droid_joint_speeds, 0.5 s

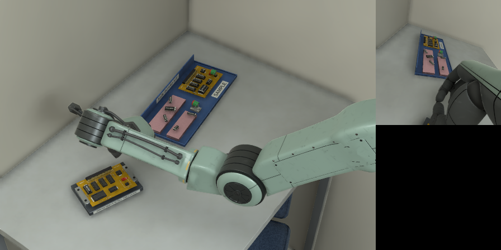R joints -16 39 58 -40 -100 118, 735 31 60, 27 -6 -96, -22 -98 0, 0, tips 22 45 129, 25 67 131, 8 53 80, -13 50 71. Torso joints 784. Base. Camera -57 782 1193, 45 -56 -69, -78 -63 1

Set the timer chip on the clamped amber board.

[-0.12, 0.26, -0.61, 0.14, -0.03, 0.45, 1.00, 0.000, 0.000, 0.000, 0.000, 0.000, 0.000, 0.000, 0.000, 0.000, 0.000, 0.000, 0.000, 0.000, 0.000, 0.000, 0.000]
